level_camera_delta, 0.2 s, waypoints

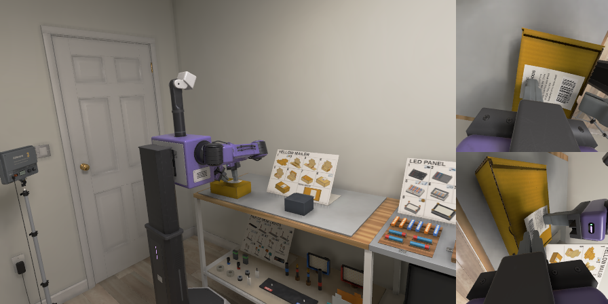R -48 534 1758, 48 67 57, 43 -75 51, 7. L 16 557 1836, 11 99 -8, -64 1 -77, 0. Base. Camera 655, -1 20 98, 100 6 0

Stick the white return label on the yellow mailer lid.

R489460466496505504514 L500500500500500500500 B500500500
